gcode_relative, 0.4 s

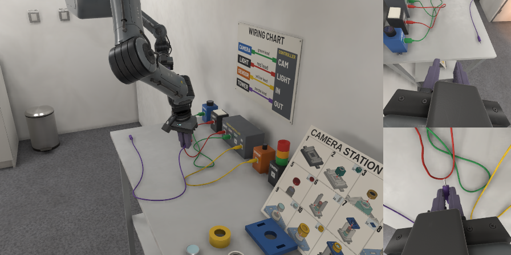R 219 -268 74, 17 14 -98, 62 -78 0, 12. L 334 216 183, -25 -78 -57, -95 31 0, 30. Base. Camera -268 -1335 685, 39 82 -42, 90 -44 -1

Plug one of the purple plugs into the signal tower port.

T1 G91 G1 X35.8 Y-96.1 Z1.7 A0.2 B0.0 C-12.2 S0.0
